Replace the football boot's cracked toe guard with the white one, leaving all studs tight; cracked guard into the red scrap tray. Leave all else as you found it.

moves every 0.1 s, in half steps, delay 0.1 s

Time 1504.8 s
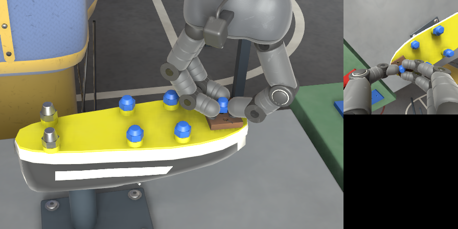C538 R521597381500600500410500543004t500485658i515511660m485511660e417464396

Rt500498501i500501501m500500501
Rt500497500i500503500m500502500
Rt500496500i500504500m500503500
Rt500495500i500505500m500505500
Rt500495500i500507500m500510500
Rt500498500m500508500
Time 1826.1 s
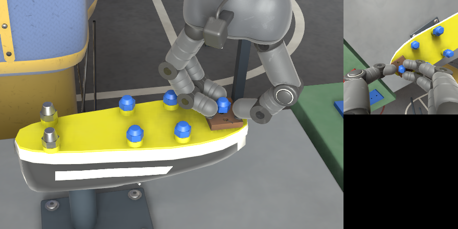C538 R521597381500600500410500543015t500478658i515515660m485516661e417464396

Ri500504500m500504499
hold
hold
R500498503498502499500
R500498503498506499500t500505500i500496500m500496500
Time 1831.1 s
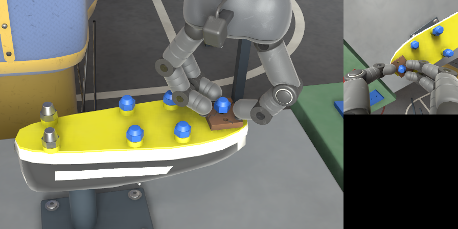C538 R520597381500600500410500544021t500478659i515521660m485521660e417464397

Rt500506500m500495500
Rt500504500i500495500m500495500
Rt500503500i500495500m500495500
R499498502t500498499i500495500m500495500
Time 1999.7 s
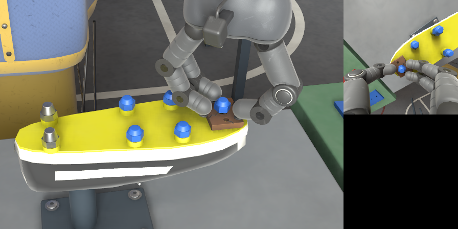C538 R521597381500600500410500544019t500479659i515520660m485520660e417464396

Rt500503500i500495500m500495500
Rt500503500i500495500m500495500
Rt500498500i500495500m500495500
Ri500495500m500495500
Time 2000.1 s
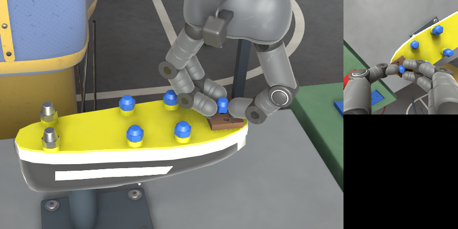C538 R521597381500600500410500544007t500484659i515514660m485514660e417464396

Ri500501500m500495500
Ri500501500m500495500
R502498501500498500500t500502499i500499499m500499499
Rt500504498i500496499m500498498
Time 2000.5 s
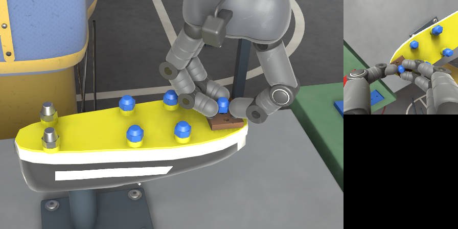C538 R520597381500600500410500544007t500482659i515512660m485510661e417464396

R500498500500498500500t500505498i500495498
Rt500502499i500499499m500500499
Rt500497500i500506500m500506500
Rt500494501i500510500m500509500
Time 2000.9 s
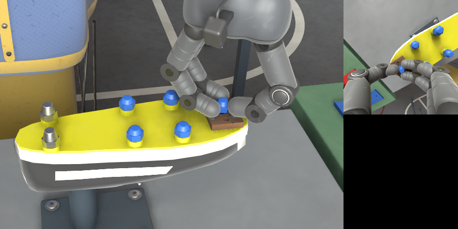C538 R521597381500600500410500543006t500484658i515512660m485512660e417464396

Rt500494501i500509500m500509500
hold
R500498503
hold
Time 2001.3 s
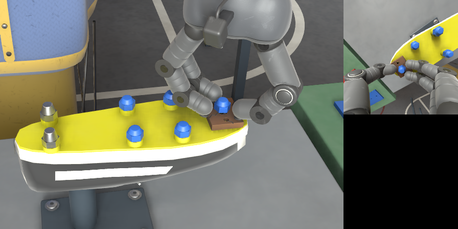C538 R521597380500600500410500543021t500478659i515521660m485521660e417464396

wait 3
R500498503500502500500t500506500i500496500m500496500
Rm500495500
R500498503500502500500t500506500i500495500m500495500
Rt500504500i500495500m500495500
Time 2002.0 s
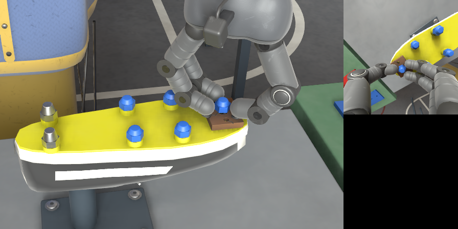C538 R521597381500600500410500544013t500482659i515518660m485517660e417464396

Rt500503500i500495500m500495500
Rt500498500i500495500m500495500
Ri500495500m500495500
Ri500501500m500495500
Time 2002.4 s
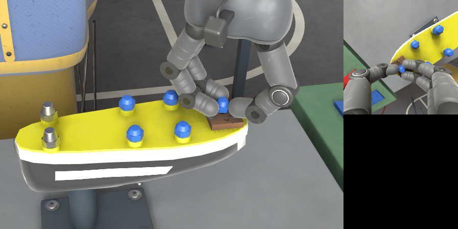C538 R521597381500600500410500544007t500484659i515513660m485512660e417464396

Rt500500499i500499500m500498500
R502498501498498499500t500503499i500498499m500499499
Rt500505498i500496499m500498498
R500498503500498500500t500505498i500496498m500497497
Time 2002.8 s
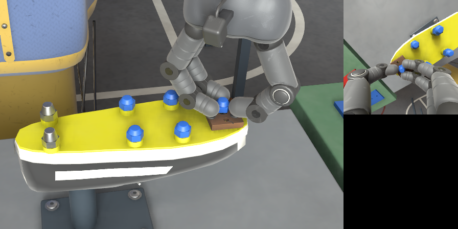C538 R521597381500600499410500544005t500484658i515512660m485511661e417464396

Rt500501499i500500499m500500499
Rt500496500i500505500m500506500
Rt500493500i500508500m500509500
Rt500494501i500508500m500509500
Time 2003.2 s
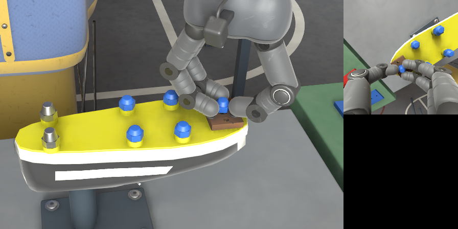C538 R521597381500600500410500543009t500483658i515514660m485514660e417464396

R499498502i500506500
Ri500503500m500502500
Ri500501500
hold
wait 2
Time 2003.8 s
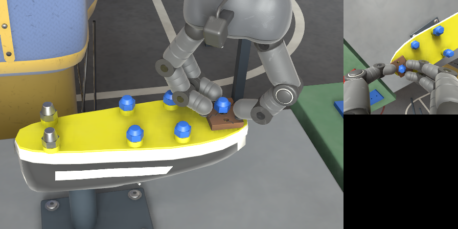C538 R521597381500600500410500543021t500478659i515521660m485521660e417464396

hold
R499498502500502500500t500505500i500496500m500496500
R499498502500504500500i500495500m500495500
Rt500505500i500495500m500495500
Rt500504500i500495500m500495500
Rt500503500i500495500m500495500
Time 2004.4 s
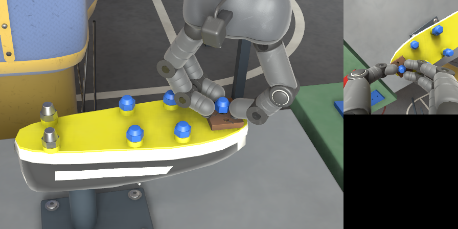C538 R521597381500600500411500545012t500483659i515517660m485516660e417464396

Rt500498500i500495500m500495500
Ri500495500m500495500
Ri500495500m500495500
R502498501500498500500t500501499i500500499m500499499
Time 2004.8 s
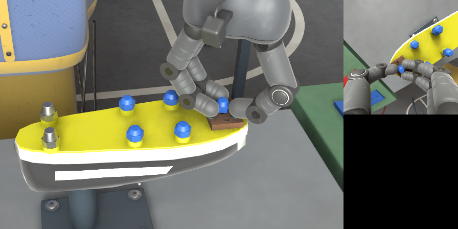C538 R520597381500600500410500545007t500482659i515511660m485511661e416464396

R502498501t500504499i500499499m500499499
R502498501500498500500t500505498i500498498m500497498
R502498501500498500500t500505498i500497498m500496498
Rt500501498i500500498m500499498
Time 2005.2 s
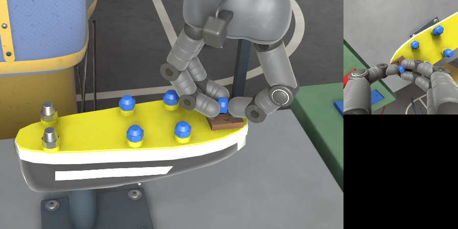C538 R521597381500600500410500543004t500484658i515511660m485511660e417464396

Rt500497500i500505500m500505499
Rt500494501i500509501m500509500
Rt500494501i500509501m500509500
hold
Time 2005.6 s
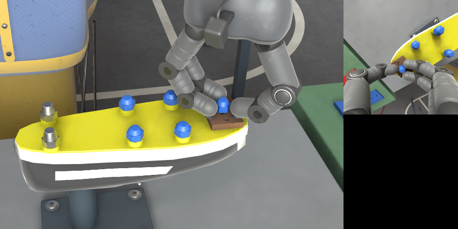C538 R521597381500600500410500543014t500481658i515517660m485517660e417464396

Ri500502500m500502500
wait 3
R498498503
R498498503500502500500t500505500i500495500m500496500
R499498502500504500500t500506500m500495500
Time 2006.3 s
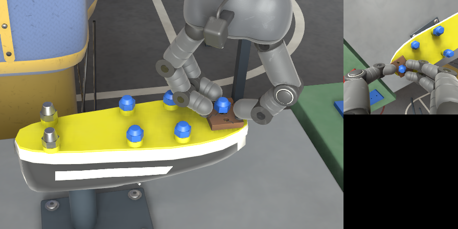C538 R521597381500600500410500543021t500478659i515521660m485521660e417464396

Ri500495500m500495500
Rt500504500i500495500m500495500
Rt500503500i500495500m500495500
Rt500498500i500495500m500495500
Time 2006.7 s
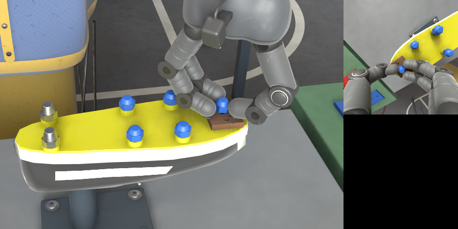C538 R520597381500600500411500545009t500484659i515515660m485515660e416464396

Ri500495500m500495500
Ri500499500m500495500
Rt500501500i500499500m500498500
R502498501500498500500t500503499i500498499m500499499
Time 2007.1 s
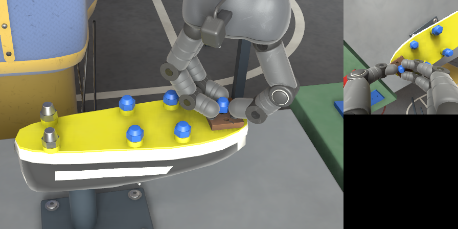C538 R520597381500600500410500545007t500482659i515511661m485511661e416464396

R502498501500496500500t500505498i500497498m500498498
hold
Rt500500499i500499500m500499500
Rt500497501i500501501m500500501
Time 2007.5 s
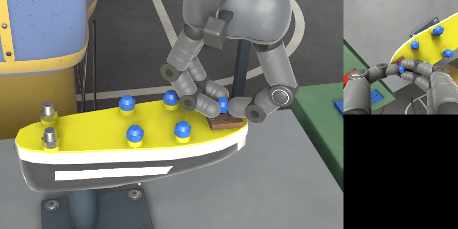C538 R520597381500600500410500543004t500484658i515510660m485511660e416464396

Rt500496501i500503501m500502501
Rt500495500i500504500m500503500
Rt500495500i500505500m500505500
Rt500496500i500510499m500510499
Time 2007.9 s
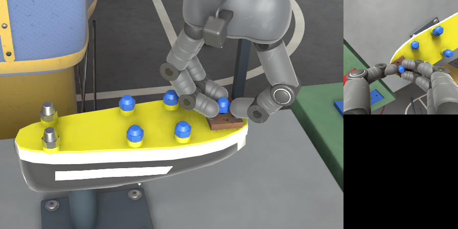C538 R521597381500600500410500543012t500479659i515513661m485513661e416464396

Rt500499500i500507499m500510499
Rm500506499
Rm500501500
Rm500498500
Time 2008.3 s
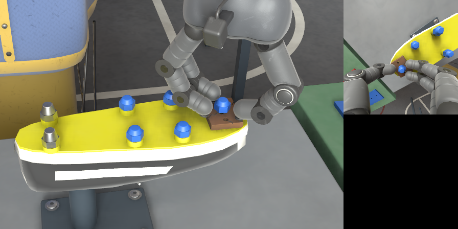C538 R521597381500600500410500543022t500477659i515520660m485523660e416464396

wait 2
R499498502500502500500t500504500i500496500m500496500
R499498502500504500500t500505500i500495500m500495500
Ri500495500m500495500
R500498503t500504500i500495500m500495500
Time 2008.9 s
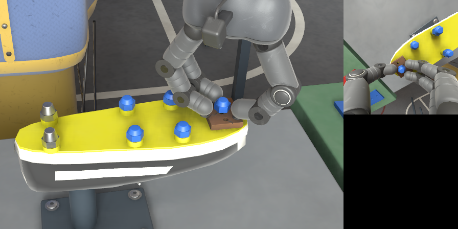C538 R520597381500600500410500545014t500481659i515517660m485517660e416464396

Rt500503500i500495500m500495500
Rt500503500i500495500m500495500
Rt500498500i500495500m500495500
Ri500495500m500495500
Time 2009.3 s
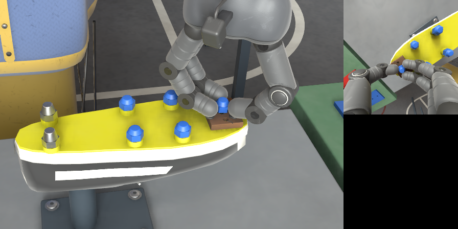C538 R521597381500600500410500545006t500484659i515512660m485513660e416464396

Rt500501499i500500499m500499499
R500498503498498499500t500504499i500499499m500499499
R502498501498496499500t500506498i500498498m500498498
Rt500504498
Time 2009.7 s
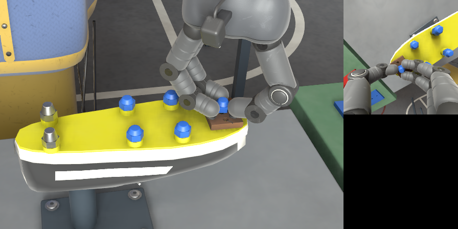C538 R520597381500600500410501544005t500484659i515511660m485511660e416464396

Rt500500499i500499500m500499500
Rt500497500i500501500m500501500
Rt500496500i500502500m500502500
Rt500495500i500504500m500504500
Rt500495500i500505500m500505500
Ri500509500m500509500
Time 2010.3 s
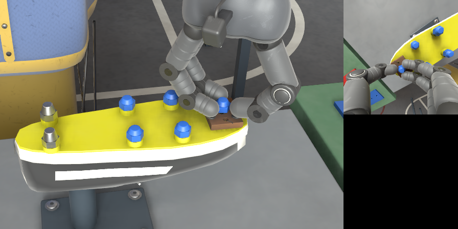C538 R521597381501600500410501543010t500481659i515512660m485513660e416464396

Rt500499500i500507500m500507500
Ri500504500m500504500
hold
Rm500499500
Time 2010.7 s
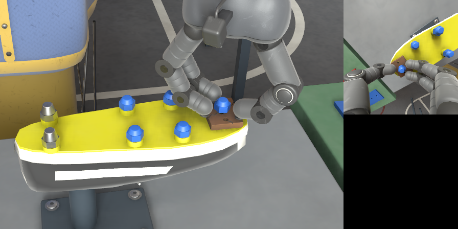C538 R521597381501600500410501543021t500478659i515520660m485521660e416464396

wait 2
R500498503500504500500t500505500i500496500m500495500
Ri500495500m500495500
Ri500495500m500494500
Rt500503500i500495500m500494500
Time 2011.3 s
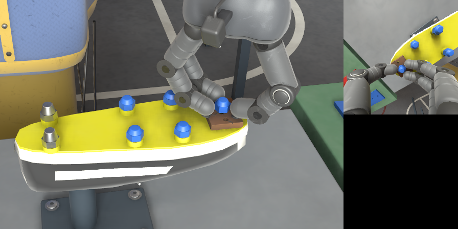C538 R521597381501600500411501545013t500482659i515517660m485517660e416464396

Rt500503500i500495500m500494500
Rt500503500i500495500m500494500
Rt500499500i500495500m500494499
Rt500500499i500499499m500499499
Rt500503498i500499498m500498498
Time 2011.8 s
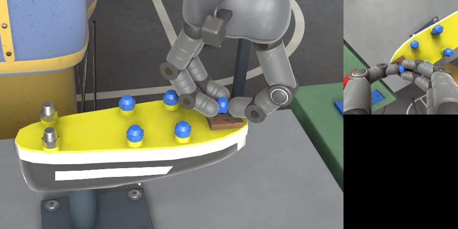C538 R520597381500600500410501545005t500483659i515511661m485510661e416464396

R499498502500498500500t500505497i500498498m500497497
R499498502
R499498502500498500500t500503498i500498499m500498498
R500496503500498500500t500501500i500499500m500499500
